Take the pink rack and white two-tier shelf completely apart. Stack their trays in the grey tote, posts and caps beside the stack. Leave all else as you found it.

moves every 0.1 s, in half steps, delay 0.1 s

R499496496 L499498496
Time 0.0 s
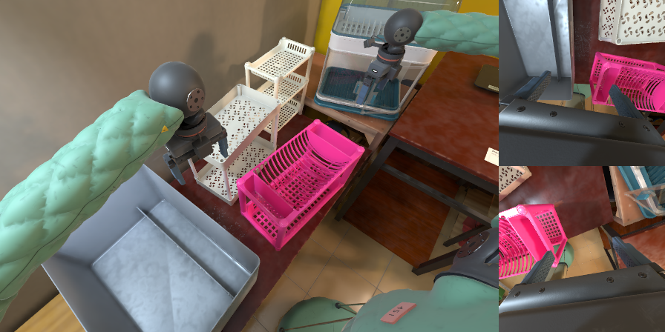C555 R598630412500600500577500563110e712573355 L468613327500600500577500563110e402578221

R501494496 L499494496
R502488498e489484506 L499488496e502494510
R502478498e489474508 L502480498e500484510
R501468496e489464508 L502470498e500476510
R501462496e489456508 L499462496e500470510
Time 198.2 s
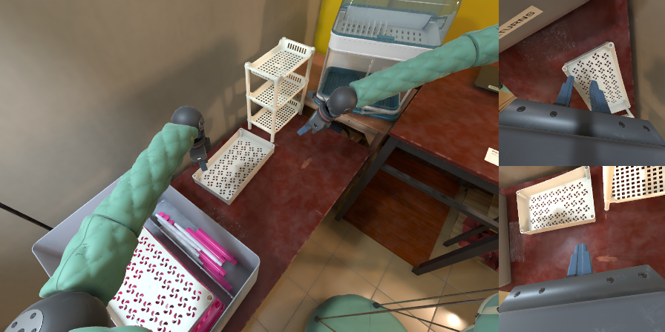C555 R543671408450585516551514585000e687572400 L455668369501600503471497596030e437590243

L579540543498464500500e540534576
L579542543498464500500
L576542541500466500500
L574546540500466500500
L572550538498464500500
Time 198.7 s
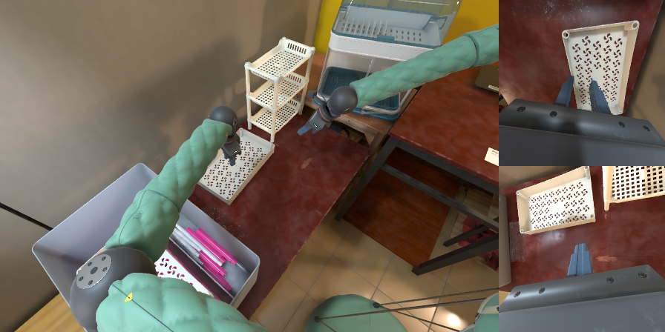C555 R543671408449585516551514585000e687572400 L476680382500600501441499581030e447599260

L569554536498466500500
L563564531500472500500
L552568527500478500500
L535562516500486500500
L515546505500494500500
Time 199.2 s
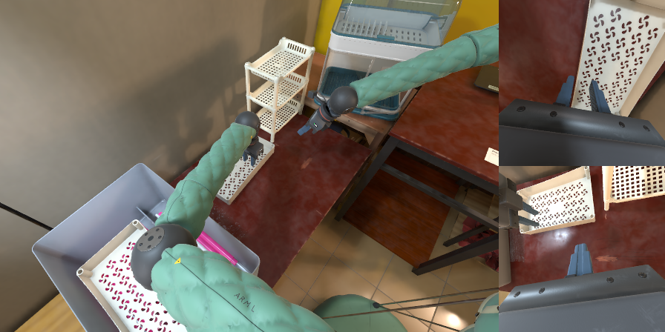C555 R543671408449585516551514585000e687572400 L494697392500600499420500560030e459610274

L504524499
R499496496 L502506498502500500500
hold
hold
hold
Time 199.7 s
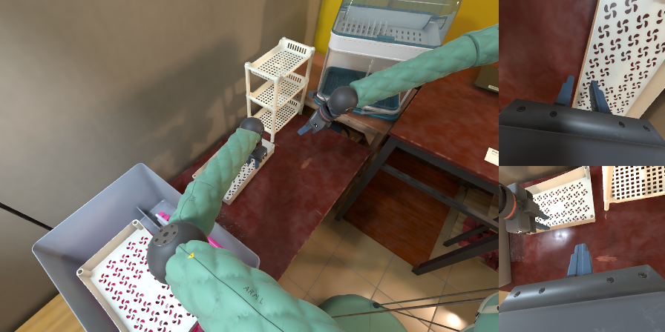C555 R543671408449585516551514585000e687572400 L496704393500600499419500558030e462613275

hold
L497498496
L497498494
hold
L499496496
hold
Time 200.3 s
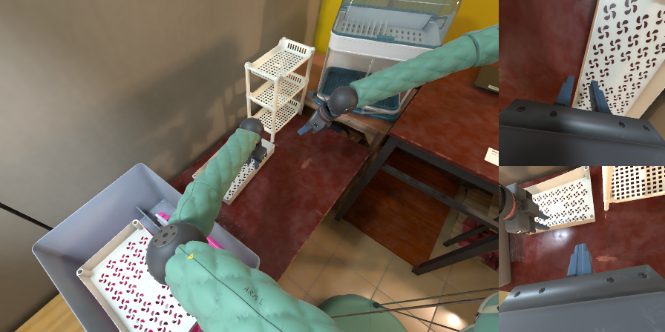C555 R543671409449585516551514585000e687572400 L496704393500600500419500558030e462613275

hold
L500520498
L500542498
L499554496
L500554498
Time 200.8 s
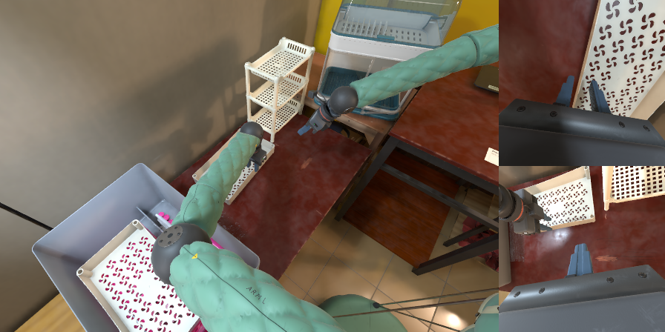C555 R543671409449585516551514585000e687572400 L496710393500600499419500558030e464615275

L501552496500502500500
L499546496
L500526498
hold
hold
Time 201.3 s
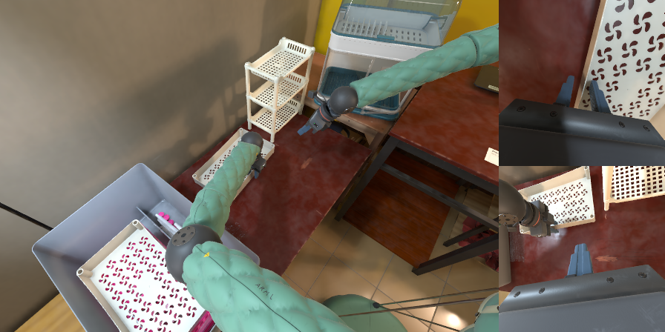C555 R543671409449585516551514585000e687572400 L496722392500600499419501559030e468621277

hold
L502496500500500500470
hold
L502498500
hold
hold
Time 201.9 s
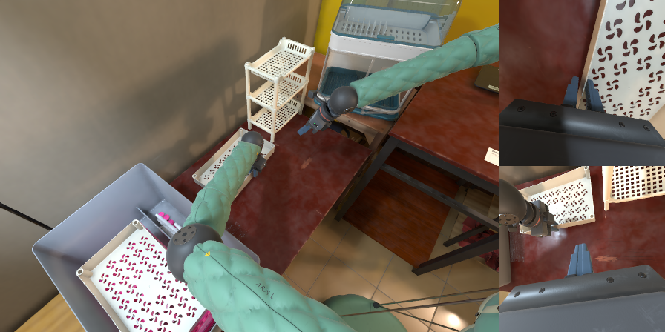C555 R543671409449585516551514585000e687572400 L496722393500600499419500559004e468621277

L500494498
L500478498502500502500
L498456498
L498428498
L500404498
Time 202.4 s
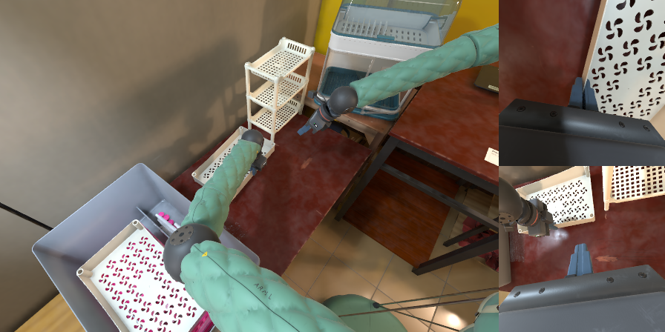C555 R543671409449585516551514585000e687572400 L496718393500600499419500559002e467619277

L500390498
L500388498
L498386498
L499388496
L494390491
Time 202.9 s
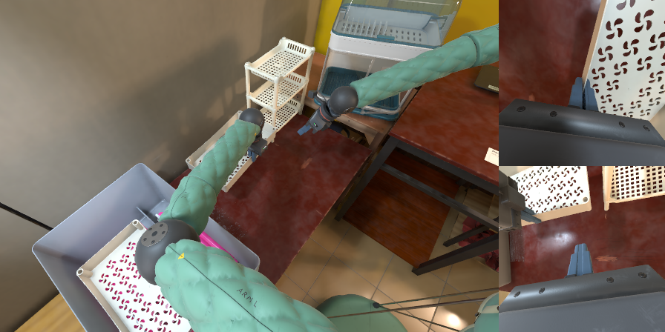C555 R543671409449585516551514585000e687572400 L496690393500600500419500559002e458607274

L487388482
L480394467500496500500
L472398454500490500500
L465412443500480500500
L458420434500472502500
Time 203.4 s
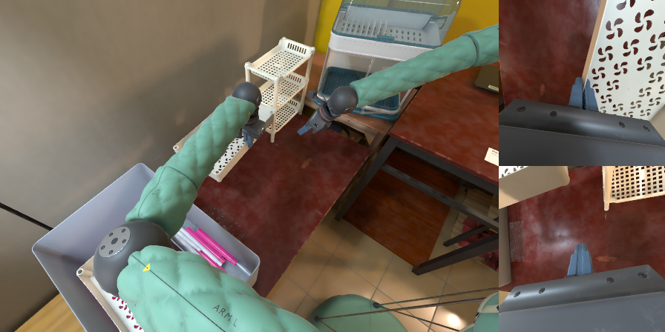C555 R543671409449585516551514585000e687572400 L492663387500600499417500556002e449595267

L454434427500466500500
L452442423500464500500
L449448420500462502500
L448454416500464502500
L446462414500464500500
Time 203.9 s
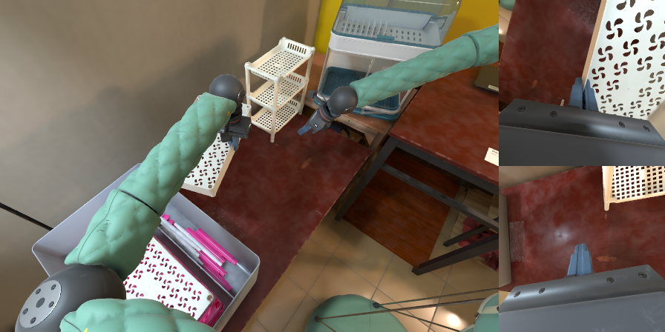C555 R543671408449585516551514585000e687572400 L480645367500600500404500527002e438588247

L444466415500464500500
L446468412498462502500e478480423
L446468412498462502500e482480424
L446468412500464502500e486480419
L446468412500464502500e488478419
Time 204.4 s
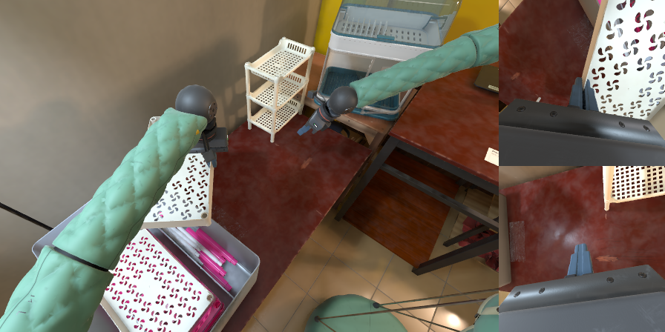C555 R543671408450585516551514585000e687572400 L466637344500600499400500492002e431582222

L448470414498464500500
L448470416498464500500
L448472416498464502500
L447480410498464502500
L448490412500466502500
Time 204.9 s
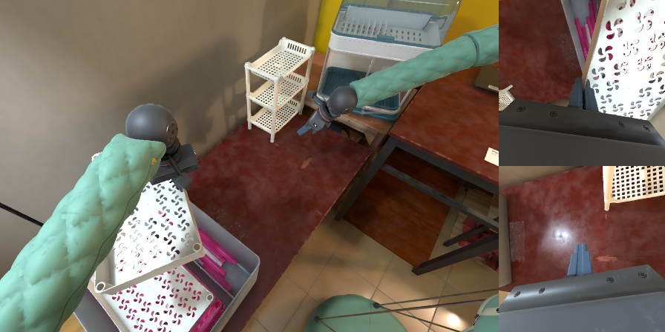C555 R543671408450585516551514585000e687572400 L450630320500600499409500458002e429575195

L448502414500466502500
L451520417498464502500
L457540428498466502500
L468560447498472502500
L479574461498478502500e504504489
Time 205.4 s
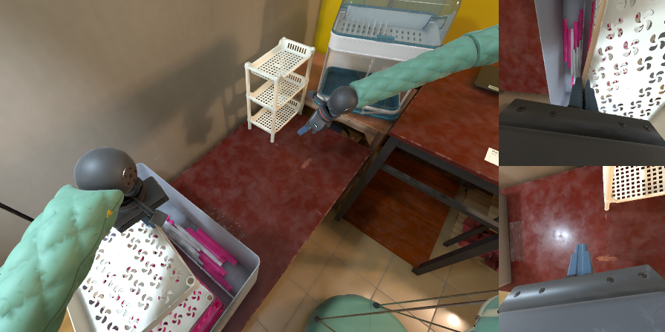C555 R543671408450585516551514585000e687572400 L437634298500600500428500431002e432570171

L490568479498486502500
L497546492
L501526496
hold
L504494499498498500500
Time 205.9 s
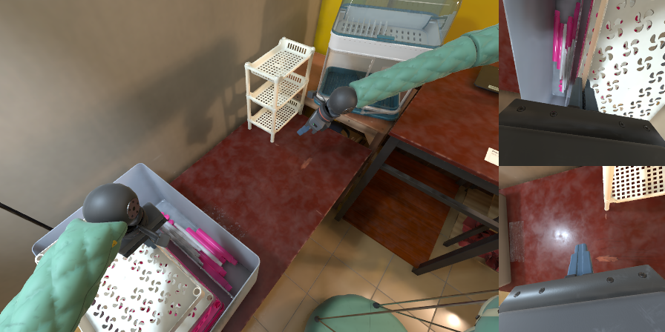C555 R543671408450585516551514585000e687572400 L433650293500600500436500423002e434571168

hold
hold
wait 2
L504494499
L506494499
hold
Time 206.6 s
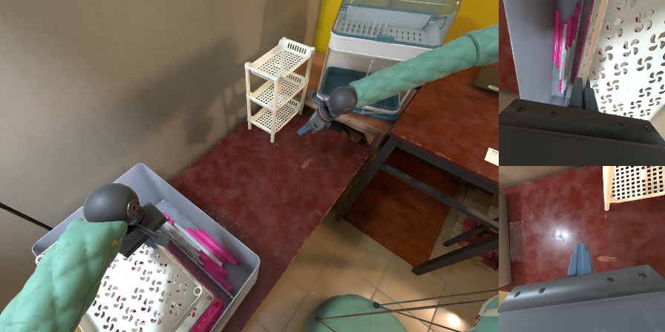C555 R543671408450585516551514585000e687572400 L433650293500600499437500422002e433571168

hold
L502496500
L502496500498500502500
L504508499
L504528499
L504552501500500500500
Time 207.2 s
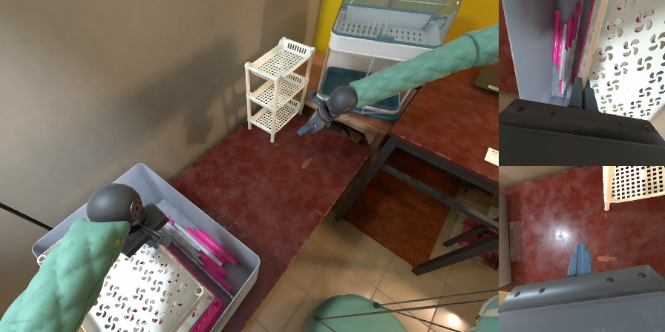C555 R543671408450585516551514585000e687572400 L434652293500600499437499422002e433572169

L502572502502500500500
L502574500
L502558498
L504540499
L506532499
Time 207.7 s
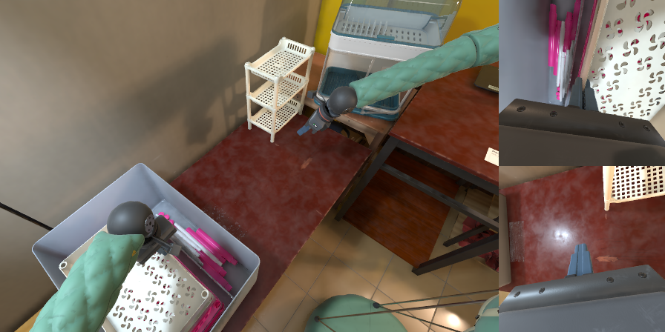C555 R543671408450585516551514585000e687572400 L434670293501600500437501422002e433577171

L504520497
hold
L500498500
hold
hold
R502498500500500500530 L502498500502500502528
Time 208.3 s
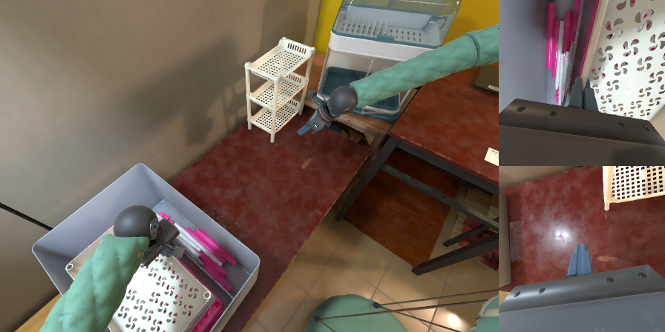C555 R543671408450585516551514585000e687572400 L434674293501600500437501422002e433579173

hold
hold
hold
hold
hold
